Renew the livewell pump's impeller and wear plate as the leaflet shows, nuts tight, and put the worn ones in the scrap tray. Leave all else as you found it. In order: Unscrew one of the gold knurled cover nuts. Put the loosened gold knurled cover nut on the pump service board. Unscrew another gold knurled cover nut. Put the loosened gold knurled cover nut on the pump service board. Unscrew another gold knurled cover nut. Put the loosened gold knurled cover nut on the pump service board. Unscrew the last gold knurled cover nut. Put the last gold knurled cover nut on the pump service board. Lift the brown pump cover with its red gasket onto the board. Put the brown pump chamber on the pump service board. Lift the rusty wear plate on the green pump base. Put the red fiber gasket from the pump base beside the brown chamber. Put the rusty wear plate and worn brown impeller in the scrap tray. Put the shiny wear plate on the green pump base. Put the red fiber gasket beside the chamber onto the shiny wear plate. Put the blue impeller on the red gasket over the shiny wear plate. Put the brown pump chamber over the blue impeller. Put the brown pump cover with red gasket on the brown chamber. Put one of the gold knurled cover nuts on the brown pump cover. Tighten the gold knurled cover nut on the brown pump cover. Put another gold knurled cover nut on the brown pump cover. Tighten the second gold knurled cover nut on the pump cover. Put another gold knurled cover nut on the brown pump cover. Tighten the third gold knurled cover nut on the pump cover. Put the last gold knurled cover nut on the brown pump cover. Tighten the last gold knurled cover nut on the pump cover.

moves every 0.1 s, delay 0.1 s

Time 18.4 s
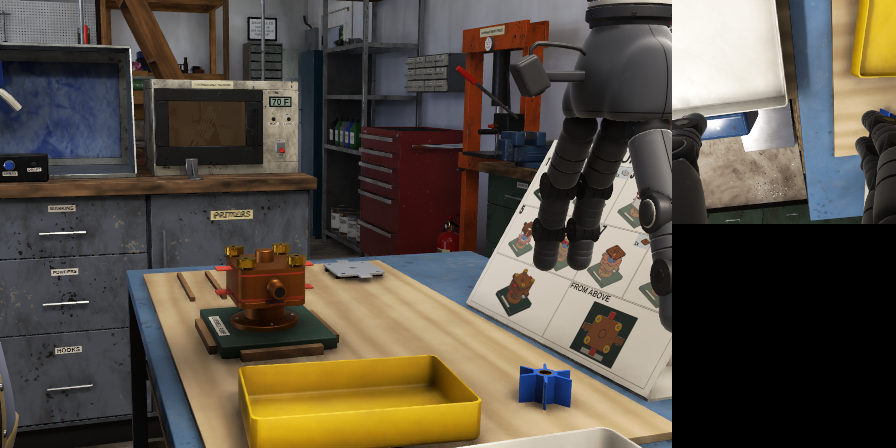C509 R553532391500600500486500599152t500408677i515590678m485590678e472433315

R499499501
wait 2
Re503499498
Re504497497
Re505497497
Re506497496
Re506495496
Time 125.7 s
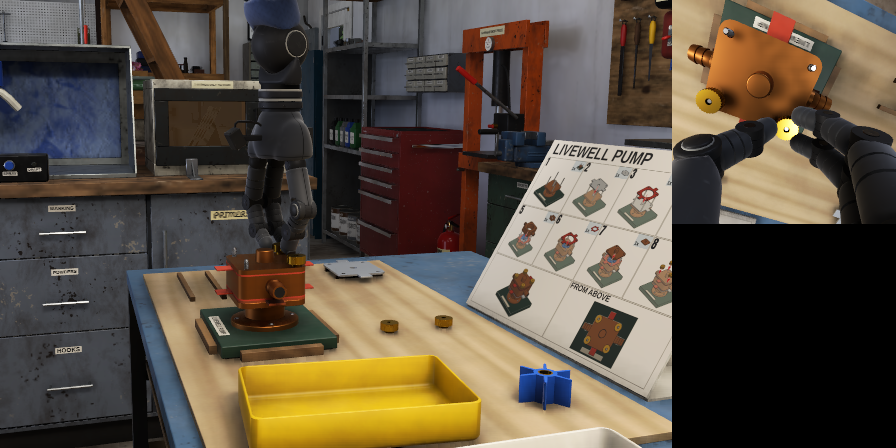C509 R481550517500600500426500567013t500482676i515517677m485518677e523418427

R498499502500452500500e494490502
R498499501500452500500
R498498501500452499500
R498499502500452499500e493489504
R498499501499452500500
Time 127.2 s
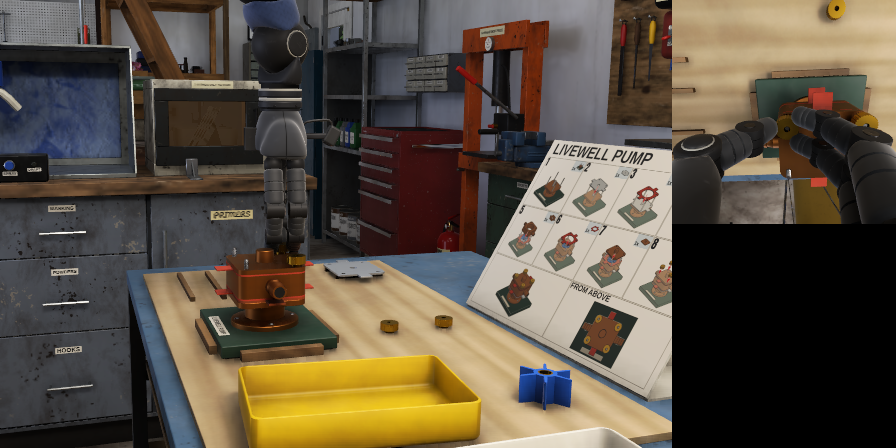C509 R480550518500600500541500409013t500482676i515517677m485517677e509399433

R498499500500452499500
R498498500499452500500e490490505
R499499500499453500500
R499499500500452500500e489489505
R499498500500452500500
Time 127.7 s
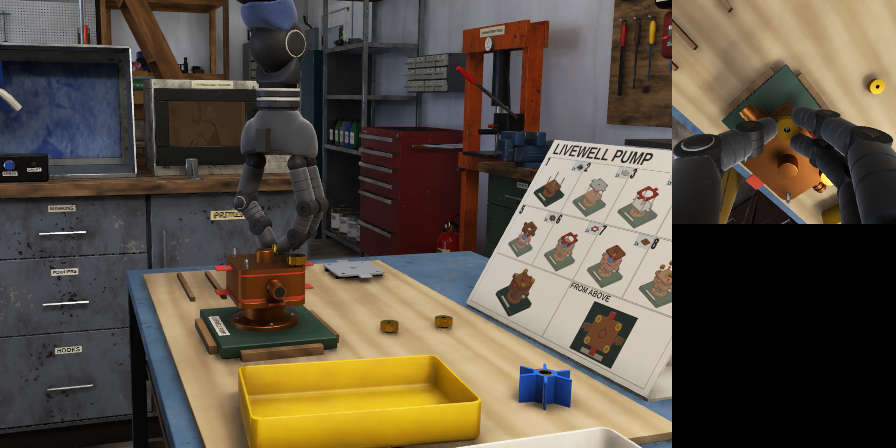C509 R480550518500600500597500476013t500482676i515517677m485517677e503392436

R499499500500452500500
R499499500500454500500e488490505
R499498500500469500500
R499498501500487499500
hold
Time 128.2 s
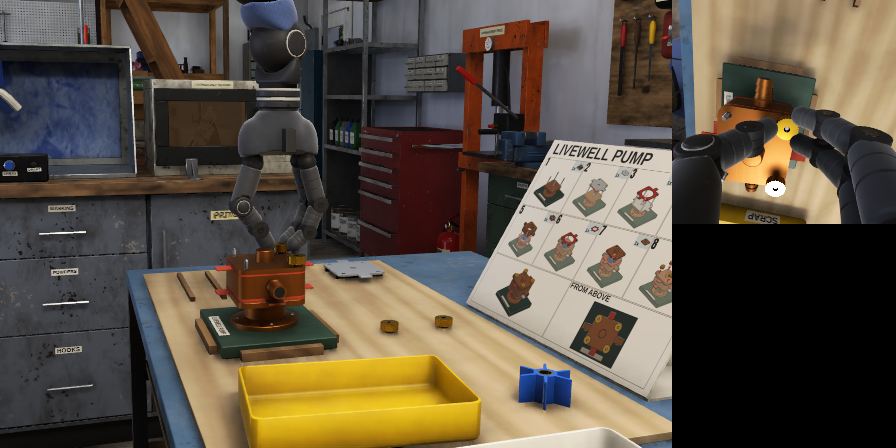C509 R479550517500600500588500547013t500482676i515517677m485517677e497387438

hold
Rt500504498i500498499m500497499
R499499501500504500500t500501500i500499500m500499500
R499499502500521500500t500499500i500501500m500501500
R499499502500540500500t500498500i500503500m500503500
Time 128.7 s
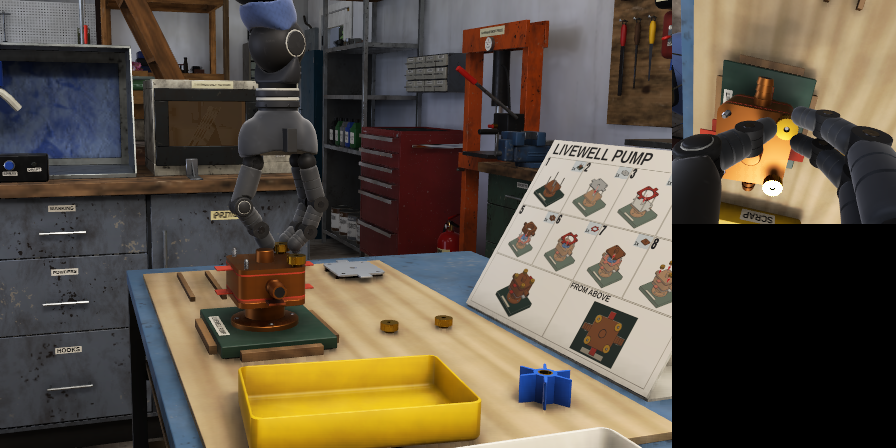C509 R480550517500600500593500536014t500481677i515517677m485518678e499388437

R499499502501548500500t500497500i500505500m500504500e515514494
R499499501501550500500t500495500i500505500m500505500
R499499501500549500500t500495499i500504500e513513495
R499499501500549500500t500496500i500503501
R499499501500549500500t500498500
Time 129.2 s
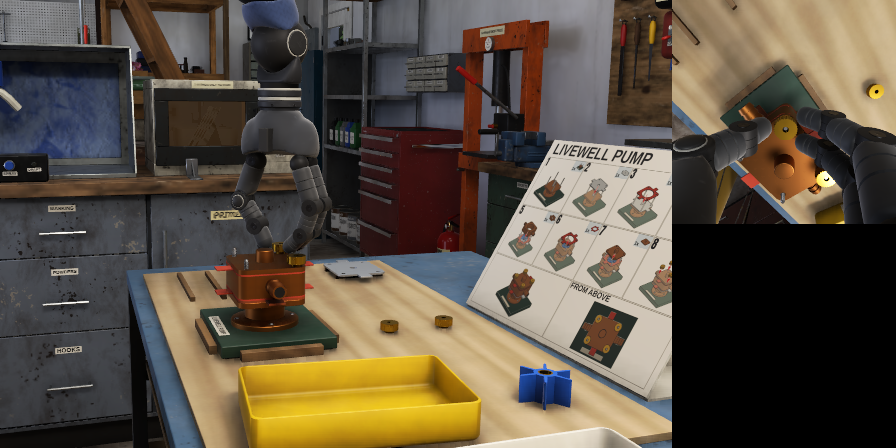C509 R480550518500600500585500447026t500474676i515523678m485524678e506395434

R500499500500549500500e512514496
R499500501500549500500
R499499501500549500500
R500499500500549500500e511514496
R500499500500549500500
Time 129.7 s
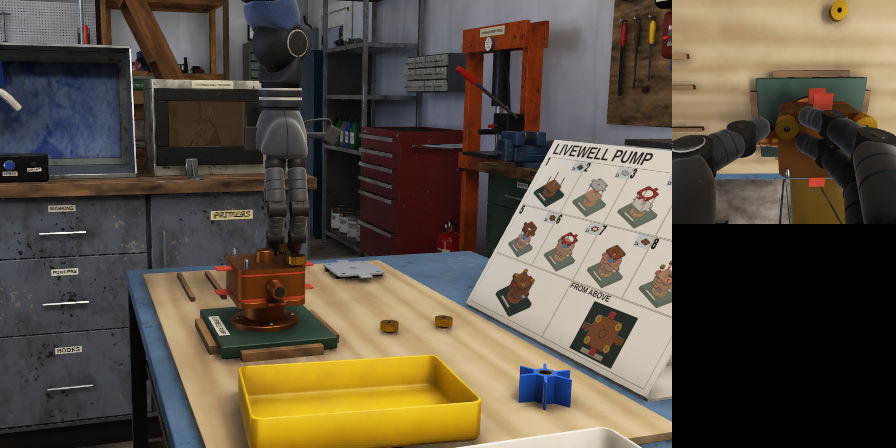C509 R481550518499600500508500400027t500474676i515524678m485524678e512402431

R499499500500549500500e510514497
R499500499499549500500
R499499500500548500500e508513498
R499499500500549499500
R498499499500549500500
